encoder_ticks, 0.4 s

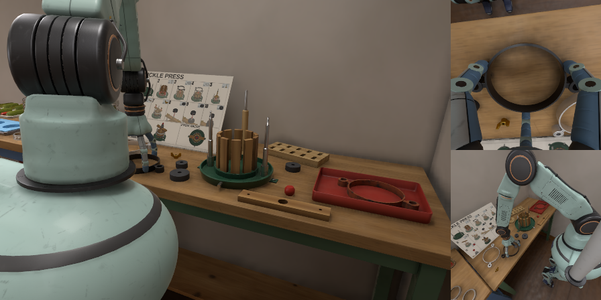R joints -31 41 114 -7 21 -18, 376 236 20, 0 0 -100, 57 82 0, 130, tips 0 -75 147, 64 37 147, -62 36 147. Torso joints 315. Base. Camera -321 -384 366, 86 39 -32, 42 -91 2
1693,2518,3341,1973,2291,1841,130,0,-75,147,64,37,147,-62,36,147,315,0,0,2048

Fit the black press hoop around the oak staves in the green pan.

1692,2467,3351,1983,2332,1831,115,0,-60,150,44,25,150,-43,25,150,315,0,0,2048
